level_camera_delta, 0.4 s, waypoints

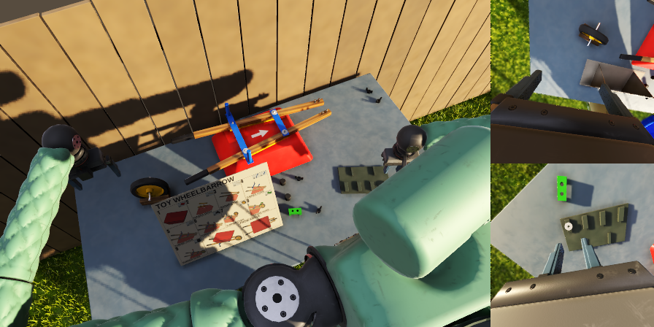R 462 1161 617, 0 100 0, -100 0 0, 35. L -519 899 481, 0 100 0, 94 0 35, 110. Base. Camera 1303, -7 87 50, 100 8 0

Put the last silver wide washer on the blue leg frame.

R509614495500501500500 L500500501500500500500 B500500500
